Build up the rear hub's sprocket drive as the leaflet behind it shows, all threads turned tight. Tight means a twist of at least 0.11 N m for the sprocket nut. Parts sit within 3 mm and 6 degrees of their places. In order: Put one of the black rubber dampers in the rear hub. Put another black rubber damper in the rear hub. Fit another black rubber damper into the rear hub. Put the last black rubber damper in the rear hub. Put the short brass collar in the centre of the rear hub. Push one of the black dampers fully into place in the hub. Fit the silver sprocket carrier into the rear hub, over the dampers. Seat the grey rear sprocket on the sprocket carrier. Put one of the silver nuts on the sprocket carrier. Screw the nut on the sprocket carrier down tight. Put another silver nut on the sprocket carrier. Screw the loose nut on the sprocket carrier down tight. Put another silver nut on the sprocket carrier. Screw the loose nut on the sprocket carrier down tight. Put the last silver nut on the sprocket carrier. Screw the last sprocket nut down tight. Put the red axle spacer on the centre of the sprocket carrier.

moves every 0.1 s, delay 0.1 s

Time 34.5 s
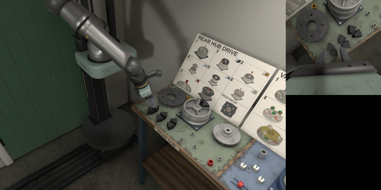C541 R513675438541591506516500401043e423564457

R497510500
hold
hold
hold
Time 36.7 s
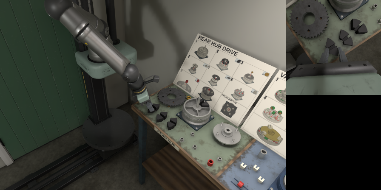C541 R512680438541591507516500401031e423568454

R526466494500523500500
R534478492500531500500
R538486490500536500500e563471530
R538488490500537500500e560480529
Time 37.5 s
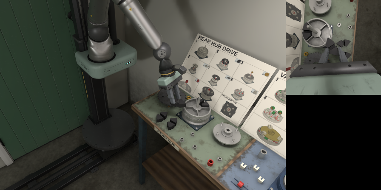C541 R541663430529591471429500430031e462547477

R533495493500535500500e547511517
R529500494500531500500e542515510
R519508496500520500500
R508515498500508500500
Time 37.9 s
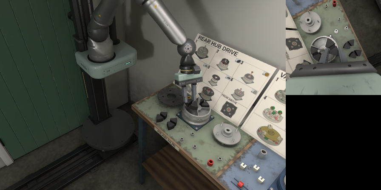C541 R555661428511591460404500472031e482552484

R501512499
hold
hold
hold
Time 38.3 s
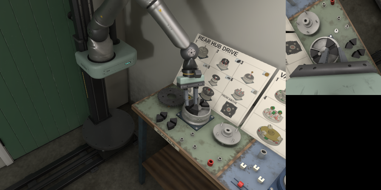C541 R556665427510591460403500475031e487555483

R500503500499501500500
R500507500
R500509501
R500510500
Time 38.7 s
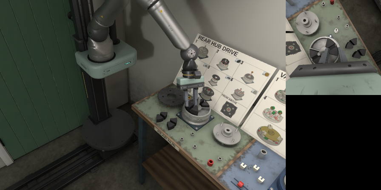C541 R556667427509591459403499476031e488555483

R500510500
R500510500
hold
R500506499501500500500
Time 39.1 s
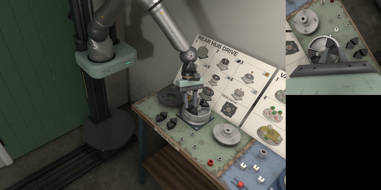C541 R556670428510590459403500476031e490557483

hold
hold
R500506499501500501510
R500506499501500501504
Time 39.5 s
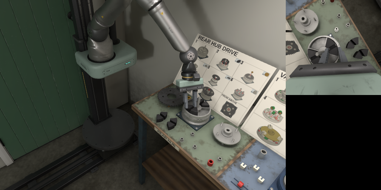C541 R556670428510591459403500476031e490557483

R500501499
R500492499
R500477499
R500462500
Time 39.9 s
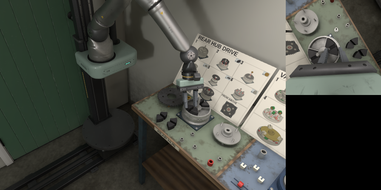C541 R555668427509591460403499476035e489556483

R500464499505500501473
R501478496514500503500
R502498493523500506500
R503518494528500507500
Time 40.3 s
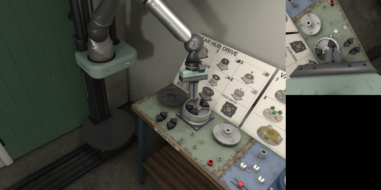C541 R556655426506596473403500476005e482553481

R503526496523500505500
R501524497511500502500
R500515500503500501500e501513490
hold
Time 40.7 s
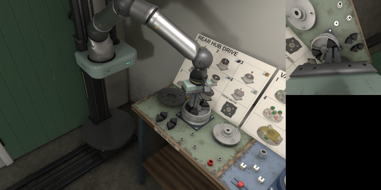C541 R557664425500600499403500476005e484568466

hold
hold
hold
R500504500
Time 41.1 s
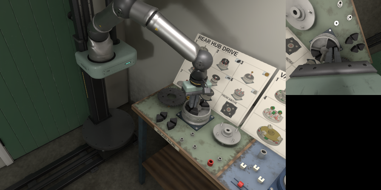C541 R557665425500600500403500476005e484569465

R500508500
R500510500
R500510500
R500509500
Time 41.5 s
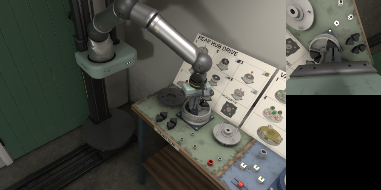C541 R557669425500600500403500476005e485571464

R500511500
R500513500
R501513501
hold
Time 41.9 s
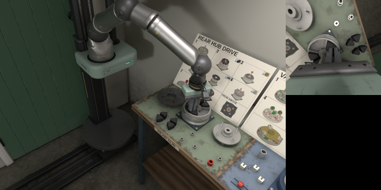C541 R556671424500600499403499476006e485572464

R501509501
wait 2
R500501501
R496494502501502499500
R482492505500511499500
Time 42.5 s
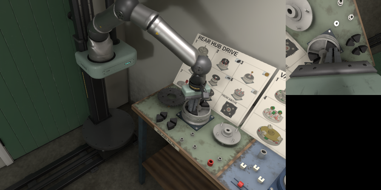C541 R556671424500600499403499476005e485572464

R465493506500521500500
R452498509500529500500
R445504510500533500538
R451514509500529500500
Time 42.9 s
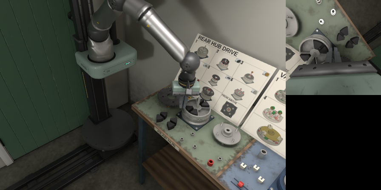C541 R543669427500600500400500505005e478561468

R464524507501522500500
R480524504501512500500
R493518501
R500511500
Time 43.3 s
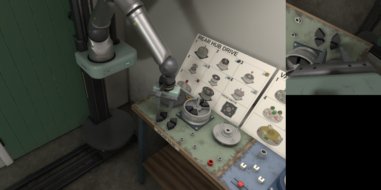C541 R526677430500600500407500538043e473556470

R501504500e500503497
Re498501498
hold
R500501500
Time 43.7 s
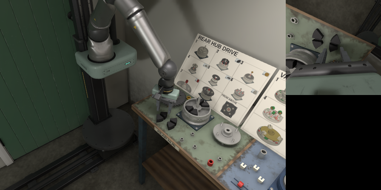C541 R526680430500600500407500538043e473558469

R500505500500501500500
R500509500
R500511500500501500500
R500511500
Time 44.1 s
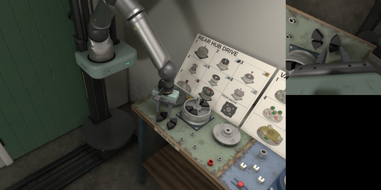C541 R526682430500600500408500539043e474559468

R500507500500501500500
hold
hold
R500500500500500500484
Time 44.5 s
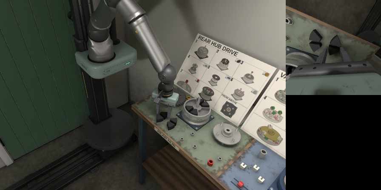C541 R526685430500600500408500540043e475561467

hold
hold
hold
R500499500
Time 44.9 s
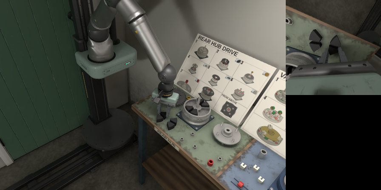C541 R526685430500600500408500540031e475561467

R500492500
R501483500
R501468500500496500500
R503456500500491500500
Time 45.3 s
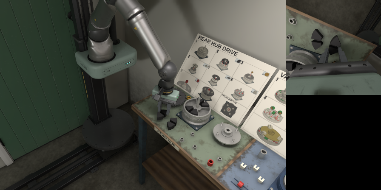C541 R526679430500600500408500539030e474559469

R507458502500480500500
R511467503500467501500e488492503
R513479502500460501500e491500495
R515487502500457500500e494504492
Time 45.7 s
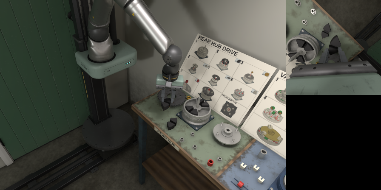C541 R530662431500600500400500502030e469552473

R516491503500456500500e497506491
R515491503500455500500e498507491
R515491503500455500500e498508491
R515491503500455501500e499508490
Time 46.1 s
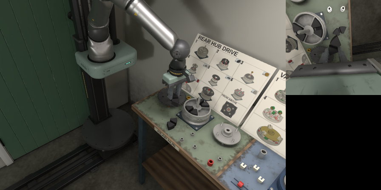C541 R537658432500600500422500438030e467554469

R515491502500455501500e499509490
R515491502500455500500e499509490
R515491503500456500500e500510490
R515491503500456500500
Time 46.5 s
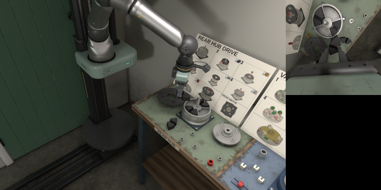C541 R543654433500600500479500402030e466558465

R515492502500455500500
R515491502500455500500
R515491503500455500500
R515493503500456500500
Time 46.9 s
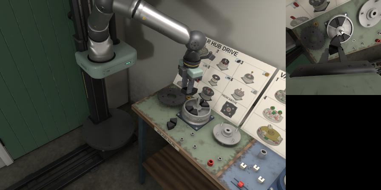C541 R550650435500600500547500412030e467563461

R513503503500460500500e505516489
R511516502499465500500e506519488
R508531501499476500500e507520488
R505539501500488500500
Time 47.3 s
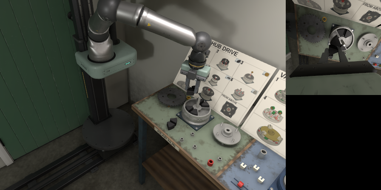C541 R555654435500600499587500451030e470570456

R501534500
R500522500500499499500
R500510501
hold
